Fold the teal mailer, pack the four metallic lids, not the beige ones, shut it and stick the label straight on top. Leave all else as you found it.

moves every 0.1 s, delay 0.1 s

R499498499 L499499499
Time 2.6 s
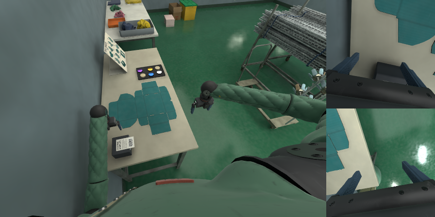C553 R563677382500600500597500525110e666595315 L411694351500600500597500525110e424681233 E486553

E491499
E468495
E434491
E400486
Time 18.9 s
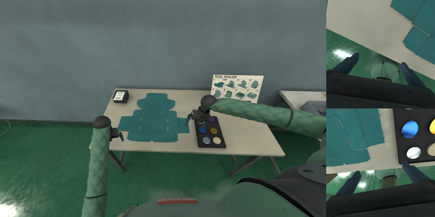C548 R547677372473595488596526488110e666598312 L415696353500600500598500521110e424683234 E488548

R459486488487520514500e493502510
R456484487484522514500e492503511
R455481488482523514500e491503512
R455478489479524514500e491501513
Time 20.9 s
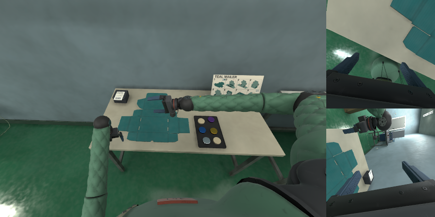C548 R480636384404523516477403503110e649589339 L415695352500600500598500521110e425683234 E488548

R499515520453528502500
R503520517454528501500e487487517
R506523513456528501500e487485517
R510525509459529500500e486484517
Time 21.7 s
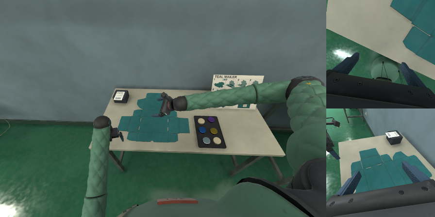C548 R487657395433563538536483592110e639578351 L415695352500600500598500521110e425683233 E488548

R522525489469529494500e489484513
R522522487471528493500e488485513
R522519485474527493500e488486512
R523517483477527492500e488485512
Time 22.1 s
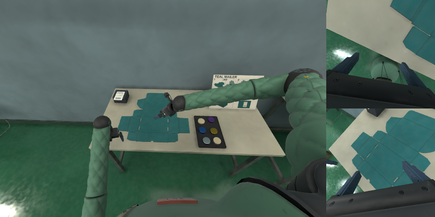C548 R495666391452581532567512573110e637574354 L415695352500600500598500521110e425683233 E488548

R524514482479525491500e488486511
R523511482481524491500e489487510
R522509482483522491500e489489509
R520506482486520491500e491489508
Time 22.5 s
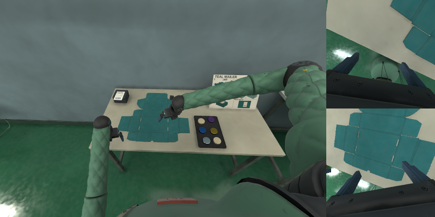C548 R505673384471594520590519539110e634568358 L415695352500600500598500521110e425683233 E488548

R519504483487518491500e491492507
R517502484489516491500e493493506
R515501486491514492500e492493506
R512500488493511493500e494494505
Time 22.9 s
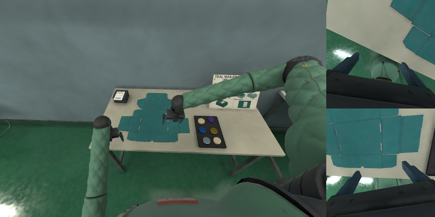C548 R514675377489599507599511510110e632563360 L415696352500600500598500521110e425683233 E488548

R510500489494509494500e493496505
R508499491495508495500e495497504
R505498493496506497500e496498503
R503498495498503498500
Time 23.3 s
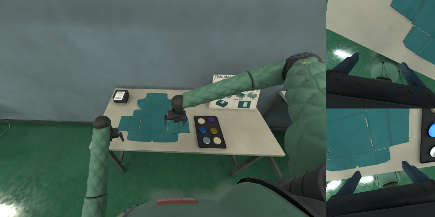C548 R518675374496600501600504498110e631562361 L415695352500600500598500521110e425683233 E488548

hold
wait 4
R499498498
hold
R499498498
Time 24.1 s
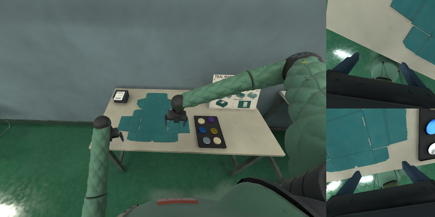C548 R518675373497600500600503497110e631561361 L415695352500600500598500521110e425683233 E488548

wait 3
L500498500
L502497503501501500500
L504494507502501500500e495498510
L507491511503502500500e491497513
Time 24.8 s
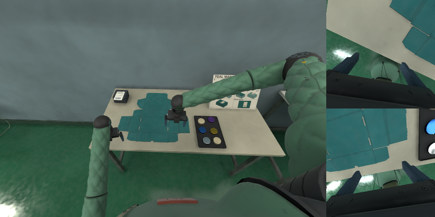C548 R518675373497600500600503497110e631561361 L416695353500600500598500521110e425683234 E488548

L509488516504503500500e488496517
L513485520505504499500e486496521
L516482523505504499500e483495524
L519480525506505499500e481493527
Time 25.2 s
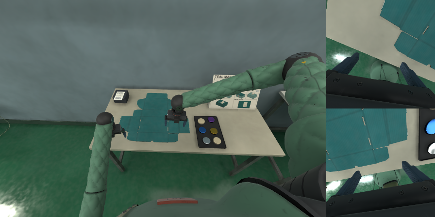C548 R518675373497600500600503497110e631561361 L421690361500600506599499516110e418681241 E488548

L522478527506506499500e479491529
L524476527507507499500e477489531
L527476526507507499500e476488532
L528476525507507498500e474486534
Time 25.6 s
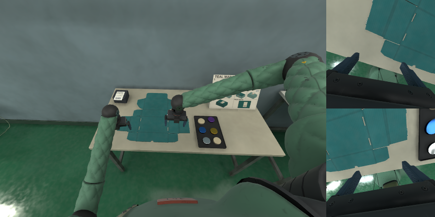C548 R518675373497600500600503497110e631561361 L431681372502599515600497507110e409677251 E488548

L530475524506507498500e472483536
R499498499 L529476521505508498500e470480536
L530478518505508498500e469477537
L529481515504508498500e468475536
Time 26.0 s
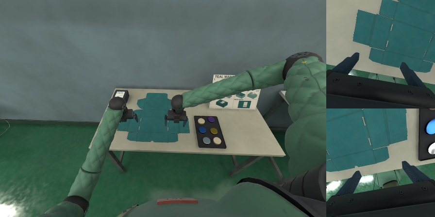C548 R518675373497600500600503497110e631561361 L441673381505598521600496498110e400672261 E488548

L527484511503507499500e469473535
L524486507502506499500e469471534
L521490504500506499500e468469533
L517493501499506499500e467467532
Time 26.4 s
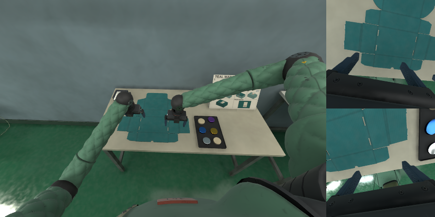C548 R518675373497600500600503497110e631561361 L453667387508596525599495488110e386661274 E488548

L512496499498504499500e469466528
L508499496497503499500e469464526
L503502494497502500500e471464523
L498504492496502500500e470463522
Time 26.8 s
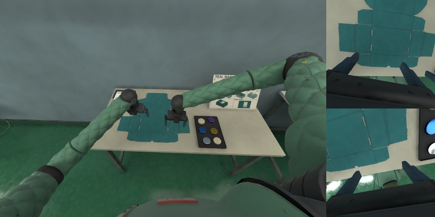C548 R518675372497600500600503497110e631561360 L459666387510597521598494481110e369643287 E488548

L494505491495500500500e473463520
L490506491495499501500e475464517
L487506490495498501500e477466514
L484507490494497501500e478467512
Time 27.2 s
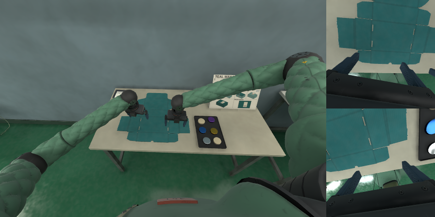C548 R518675372497600500600503497110e631561360 L458668384508598516598495482110e359632292 E488548

L482507490494497501500e481469510
L481506490495497501500e483471508
L480505490495496501500e484473506
L481504491495495501500e487476505
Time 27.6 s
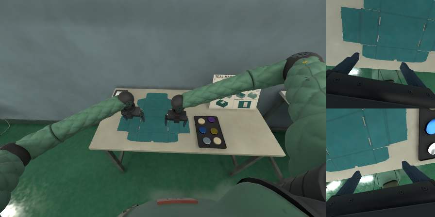C548 R518675372497600500600503497110e632561360 L450672379505600508599496487110e348615295 E488548

L483504492496496501500e490479505
L484504493497496501500e491482504
L486503493497497501500e493486504
L488501494497497500500e495489503
